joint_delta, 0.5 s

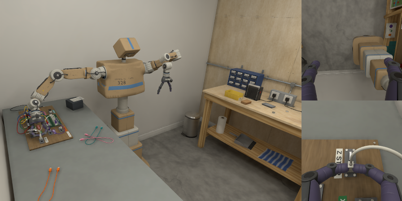R joints 18 99 -94 60 32 33 -160, 249 -763 38, 65 -3 -76, -3 -100 1, 5, tips 0 -13 129, 0 9 130. L joints 130 40 -104 124 -83 32 -98, 313 263 219, 0 0 -100, 0 -100 0, 126, tips 0 75 146, 0 -74 147. Torso joints 557. Base. Camera 1573 -857 814, -73 56 -38, 59 81 6

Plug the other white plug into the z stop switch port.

R485491544497436513471495t500516490i500477483 L501499500499500501500500 B500500500
